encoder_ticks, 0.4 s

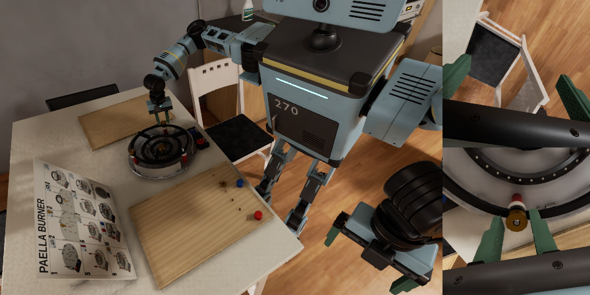R joints 102 99 -107 104 85 -65 120, 296 -590 98, -1 0 -100, 91 -41 0, 33. L joints -13 135 31 104 124 -73 33, 466 336 354, 0 0 -100, 0 100 0, 110. Torso joints 457. Base. Camera 762 269 815, -51 -50 -70, -69 72 -1
3204,3180,830,3229,3012,1308,3410,33,1903,3579,2404,3227,3458,1216,2425,110,457,0,0,2048

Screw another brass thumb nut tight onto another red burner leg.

3228,3178,801,3229,3002,1308,2799,33,1895,3578,2408,3226,3455,1217,2427,110,458,0,0,2048
